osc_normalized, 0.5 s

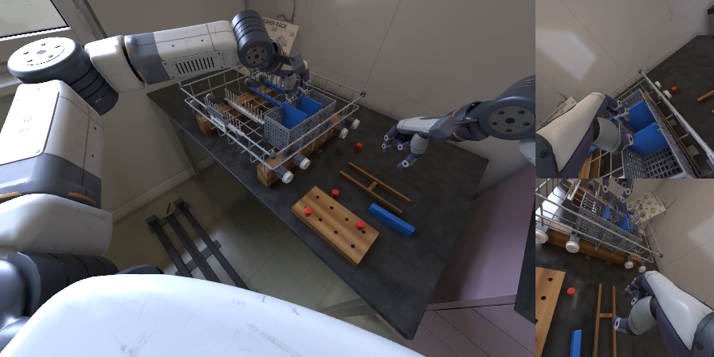R 539 -197 174, 0 -1 -100, 85 53 0, 25, tips 15 19 124, 15 75 125, 6 44 74, -10 40 66, -22 39 59. L 655 89 232, 22 -12 -97, -85 47 -25, 20, tips 15 -29 125, 23 -64 125, 6 -65 125, -10 -40 66, -21 -39 60. Base. Camera 122 21 514, 59 17 -79, 28 -96 0

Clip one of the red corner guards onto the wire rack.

[-0.173, 0.512, -0.394, 0.006, 0.002, -0.037, 0.48, 0.000, 0.000, 0.000, 0.000, 0.000, 0.000, 0.000, 0.000, 0.000, 0.000, 0.000, 0.000, 0.000, 0.000, 0.000, 0.000, 0.000, 0.000, 0.000, 0.000, 0.000, 0.58, 0.000, 0.000, 0.000, 0.000, 0.000, 0.000, 0.000, 0.000, 0.000, 0.000, 0.000, 0.000, 0.000, 0.000, 0.000, 0.000, 0.000, 0.000]
